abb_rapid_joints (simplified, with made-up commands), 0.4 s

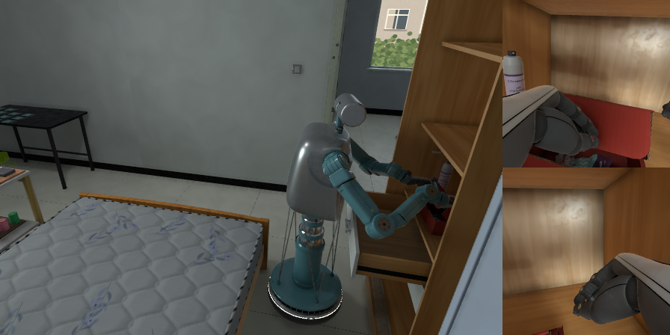R joints 51 32 -41 103 11 -60 95, 660 -156 326, 54 53 -66, 81 -55 22, 0, tips 15 43 124, 21 53 125, 4 50 125. L joints 54 12 -63 109 -10 -86 117, 563 -29 304, 53 -55 -64, -79 -59 -15, 0, tips 15 -43 125, 21 -54 125, 4 -50 125. Torso joints 284. Base. Camera -20 -1565 1118, -19 88 -44, 98 22 1
T_ROB_R: MoveAbsJ [51.0,32.1,-41.0,103.0,10.6,-60.1,94.6], v10, fine, tool0;
T_ROB_R: g_MoveTo 0.0;
T_ROB_R: Set_thumb [15.2,42.8,124.4];
T_ROB_R: Set_index [21.0,53.2,125.5];
T_ROB_R: Set_middle [4.2,49.9,125.2];
T_ROB_L: MoveAbsJ [53.9,11.6,-63.3,108.9,-9.9,-85.7,116.8], v10, fine, tool0;
T_ROB_L: g_MoveTo 0.0;
T_ROB_L: Set_thumb [14.9,-43.4,124.5];
T_ROB_L: Set_index [20.7,-53.9,125.1];
T_ROB_L: Set_middle [4.2,-49.7,124.7];
Set_torso [283.7];
Set_base [0.0,0.0,0.0];

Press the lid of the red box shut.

T_ROB_R: MoveAbsJ [65.4,25.5,-48.3,84.0,28.4,-57.8,73.9], v200, fine, tool0;
T_ROB_R: Set_thumb [15.3,46.3,122.6];
T_ROB_R: Set_index [21.2,51.7,124.1];
T_ROB_R: Set_middle [4.5,48.3,124.2];
T_ROB_L: MoveAbsJ [53.9,11.7,-63.2,108.8,-9.8,-85.6,116.8], v10, fine, tool0;
T_ROB_L: Set_thumb [15.0,-47.6,123.1];
T_ROB_L: Set_index [20.9,-50.7,124.1];
T_ROB_L: Set_middle [4.2,-48.3,124.8];
Set_base [0.1,0.2,0.0];
